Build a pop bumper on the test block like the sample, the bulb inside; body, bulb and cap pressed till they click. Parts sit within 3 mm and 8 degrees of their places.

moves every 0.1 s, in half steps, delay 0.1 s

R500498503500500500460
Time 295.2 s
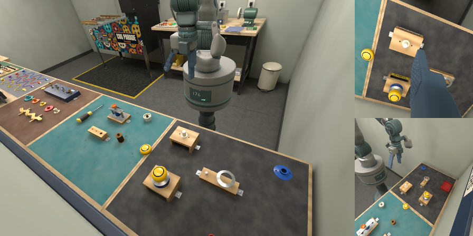C543 R507582394500600501590501456090e533477476

R506498500500498500460
R514500494499496499460
R536504481494490497500
R562510464490482496467
R581512452486476495500
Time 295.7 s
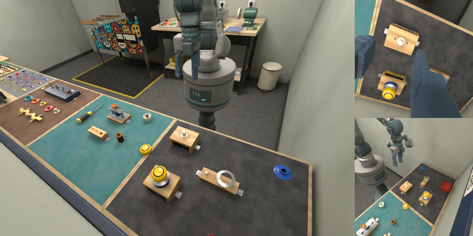C543 R516584388501600496593497464043e534477475

R592514446484474494500
R595516443484474494500
R596516441484472494500
R596514441483472492500
R596514444484472491500
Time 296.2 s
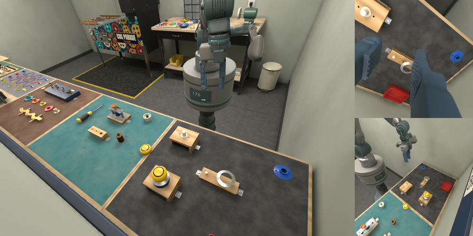C543 R537588374508599485599490486043e537479468

R596512444484472491500
R596514441483472492500
R596514441483472492500
R595514443483472492500
R596514444483472492500
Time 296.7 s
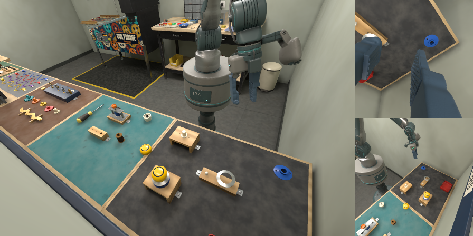C543 R562592359518595476598485513043e542483457

R596512444483472492500
R595512443485472492500
R595512443485472492500
R592514446483474492500
R590512449483474492500
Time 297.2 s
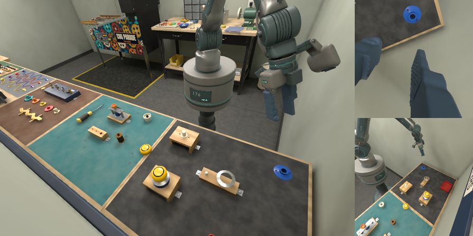C543 R587597344530591470591483538043e550489444

R567508461487480494500
R541502475491488495500
R518498489496494496500
hold
hold
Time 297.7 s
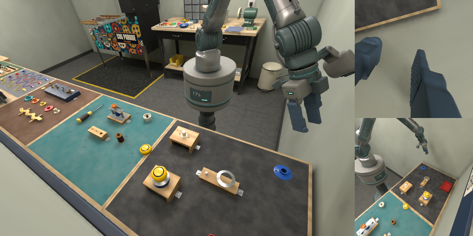C543 R597598337536588468586483549043e553493438

hold
R500496503
R500498503
R500504503e501510496
R499514504e501518496
R499524504e500530497
R499534501e500540497
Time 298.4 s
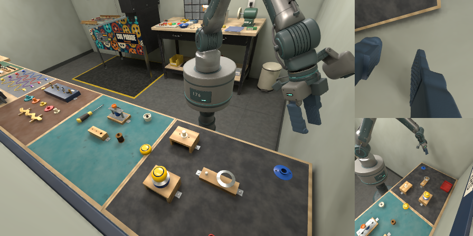C543 R597602337536587468586483549043e553496438

R499544501e501548496
R500552503e501550493
R499548504e503548494
R499544504e501546496
R497538503e500544497
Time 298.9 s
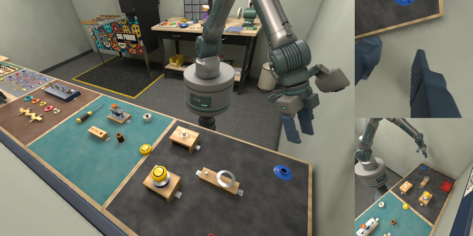C543 R597613337536587468586482549043e553508438

R499538501e501544496
R499536501e501544496
R500540503e501544496
R499538504e501544499
R499536504e501544499
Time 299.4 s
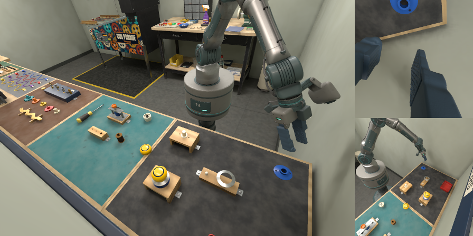C543 R597624337536587468586482549043e553519437

R497538503e501544499
R499540501e501546496
R500542503e501546496
R500540503e503546497
R500538503e501544499
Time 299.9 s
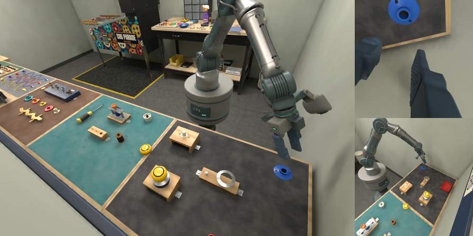C543 R597635337536587468586482549043e553530437

R499538501e500544497
R497536503e500544497
R499538504e500544497
R500538503e501544499
R500534503e501544499
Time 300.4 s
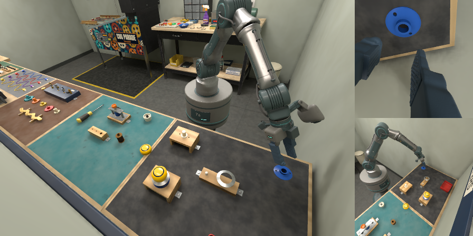C543 R597646337536587468586482549043e553541438

R499524501e500540503
R499512501e499526501
hold
R500496503
hold
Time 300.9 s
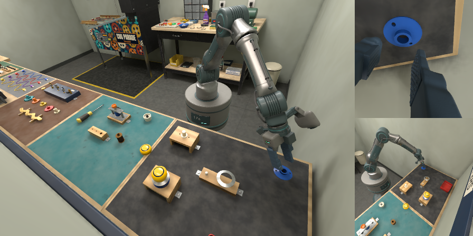C543 R597651337536587468586483549043e553546438

hold
hold
R500506500
R501514496
R504528490499500501500
R508538485
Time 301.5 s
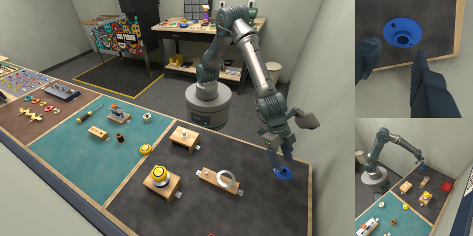C543 R597653336536587468586483549043e554548436

R511538485
R508528488
R503516494
R500510497500500500460
R500504497500500500460
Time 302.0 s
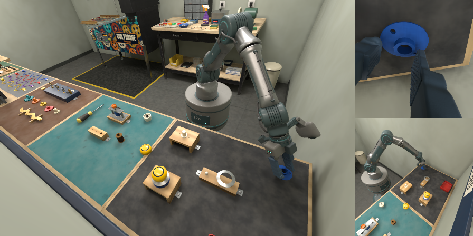C543 R599662333536588467586483549043e556552431

R500502500500500500460
R499498501500500500466
hold
hold
hold
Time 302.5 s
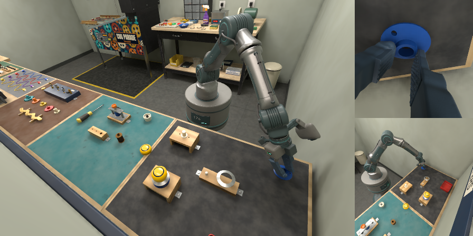C543 R599662333536588468586483549026e556552431

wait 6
R499496504
hold
hold
hold
R496490504
R488480508
R465460517499502499500
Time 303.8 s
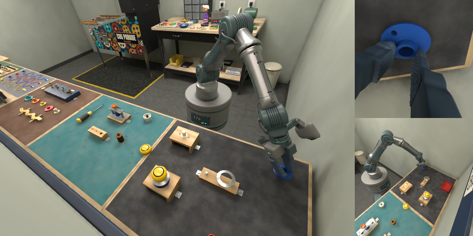C543 R598660333535588468586483549026e555551432

R442442528500504500500
R424432536500506500500
R417432538501506501500
R416434540501506501500
R414436541501506501500
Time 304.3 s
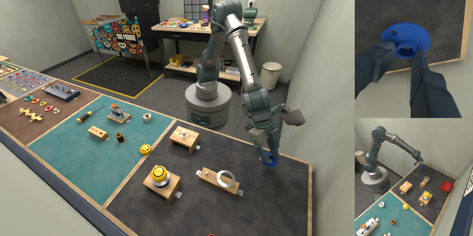C543 R580645341534587466588483545026e546541446

R411438541500506500500
R407446543500506500500
R403464544501506501500
R400480547501508501500
R398492548501508501500
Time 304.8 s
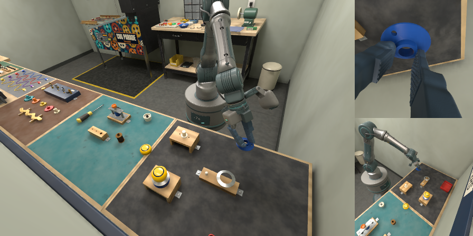C543 R554634353532587463591483539026e538534461

R396498546501508501500
R396500546501508501500
R396500546501508501500
R396498549501508501500
R396500549501508501500
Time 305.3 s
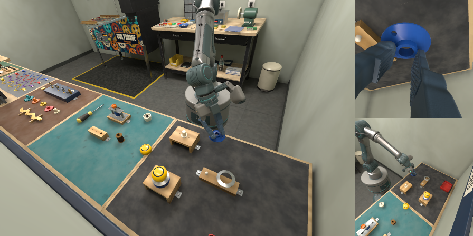C543 R530633364530587462593482533026e532531470

R396502546500508503500
R397504545500508503500
R400510545501508501500
R410512543501506501500
R436510529501504501500
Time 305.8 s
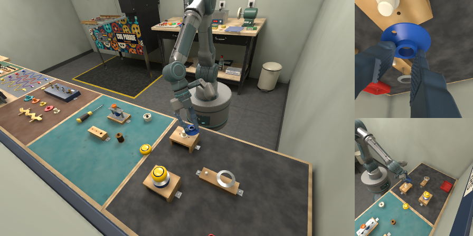C543 R505635375528587460595482527026e527531474

R464506516
R486502506
hold
hold
hold
hold
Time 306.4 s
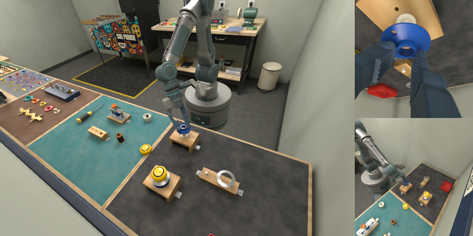C543 R500636377527588460595483526026e526531473

hold
R501498501
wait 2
R501500501500502500500
R500504503
R500514503500502500500
R499522504
R500528503
R500528503
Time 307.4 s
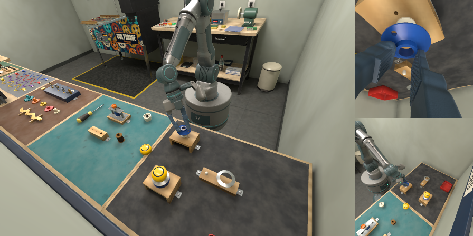C543 R500641378527588460595483525026e525532471

R501528501
R501526501
R501520501
R500510503
R500502503
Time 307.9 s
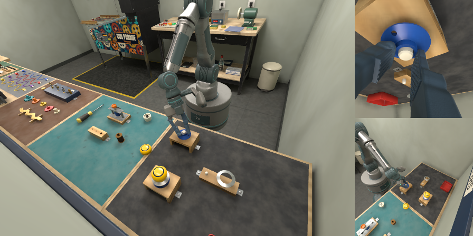C543 R500647377527588460595483525026e523533468

hold
hold
R501498501500500500512
R503498503
hold
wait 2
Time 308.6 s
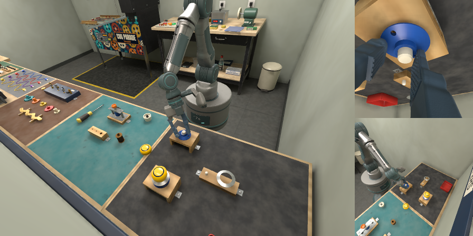C543 R500647378527588460595483525038e523533468

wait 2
R500492503
R499484504
R499470504500502500500
R501464501500504500540
R516470482501510501540
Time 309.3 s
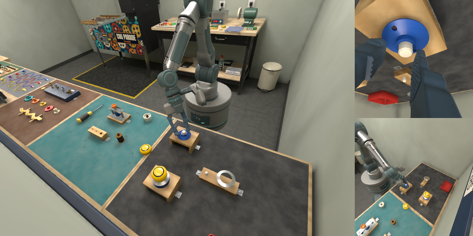C543 R500642378526588459596483524038e524532471

R533484460501518501540
R551492435501528501540
R560496422501534501529
R564496418501536501500
R565496416500536500500
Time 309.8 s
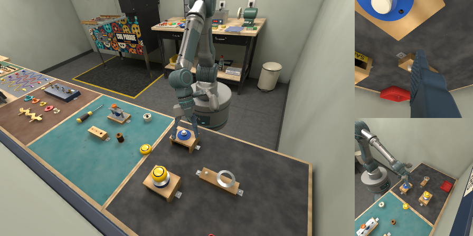C543 R512641362514589457599484499083e529532466

R565496416500536500500
R564498418499536501500
R564498418499536501500
R564496418500536500500
R564500418500536500500
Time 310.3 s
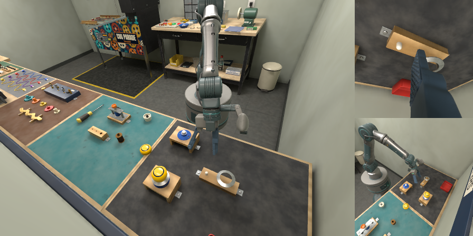C543 R528641339498590456594486468083e536537452

R563504419500536500500
R560508425500534500500
R553510432499530501500
R536508454499522501500
R520502475497512500500
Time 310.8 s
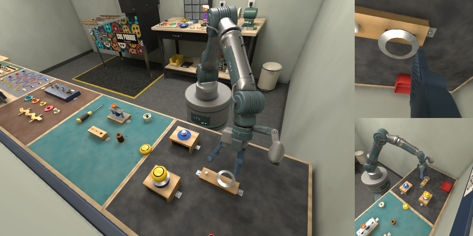C543 R542643321485590459581488443083e544547435

R505498491499504499500
hold
hold
hold
hold
hold
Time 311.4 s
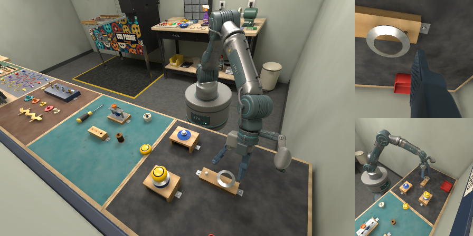C543 R543644319484590459580487442083e545548434

R499496504
R497494506
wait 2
R499498501
hold
R497500500
R496506499
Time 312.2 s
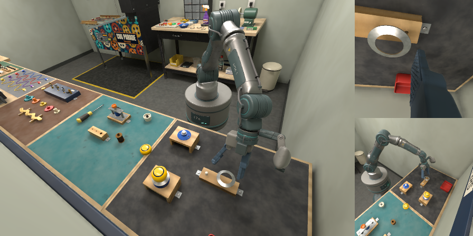C543 R542644319484590459580487442083e545548434

R493518493
R489532488
R488536486
R488530489
R491522495
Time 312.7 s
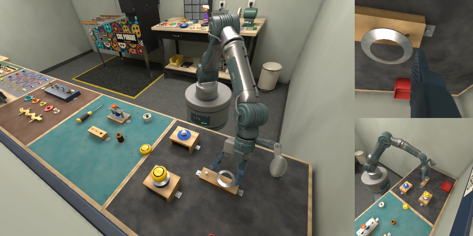C543 R540651316484590459580488442083e544552429

R493514496
R496508499499500499460
R497502500499500499460
R497500503499500501460
R500498503499500501460
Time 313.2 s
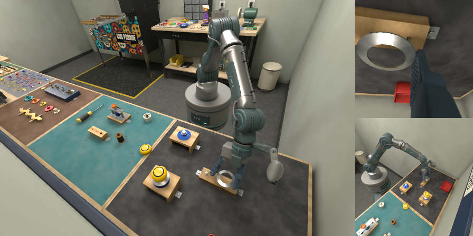C543 R539654315485590459580487442066e544553428

R500498503500500500490
R499498501500500500490
R499498501500500500490
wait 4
R500490503
R499478504
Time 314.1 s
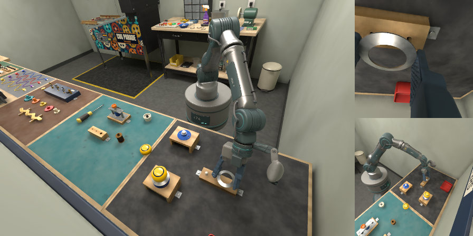C543 R539654315484590459580487442066e544553428

R496452507
R491432516
R476420538
R459420563
R447424579500498500500
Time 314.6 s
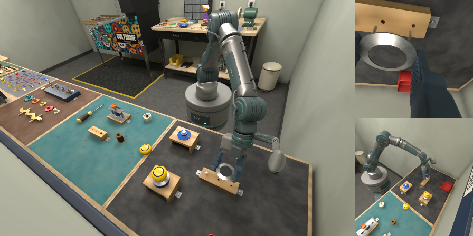C543 R536640320484590459580487442066e541545438

R443432586
R442452591
R437470597503498500500
R434486600
R433494601
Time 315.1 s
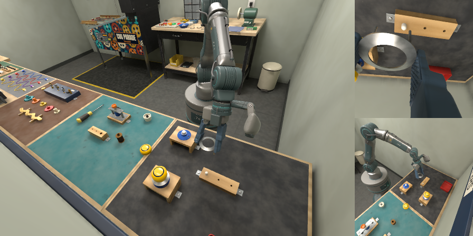C543 R521627343486590458581487444066e536534461

R436500601501500501500
R436500601
R439506594501498501500
R446514581
R466530553
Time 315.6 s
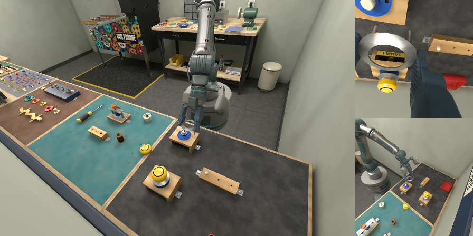C543 R506628368486590458582487445066e535529480

R483538528
R495534509
R499522501
hold
hold
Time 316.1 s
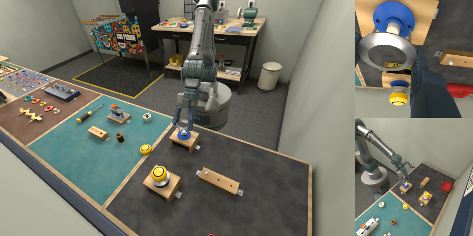C543 R502636373486590459582487444066e534529478

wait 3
R501498501
hold
R501498501
hold
hold
R499498501500502500500
R499498501500504500500
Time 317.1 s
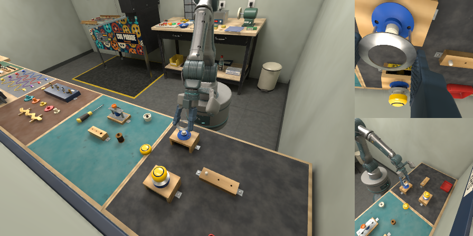C543 R502636373486590459582487444066e534529478

R497504500500504500500
R497508500500504500500
R497514500
R499518501500502500500
R500520503
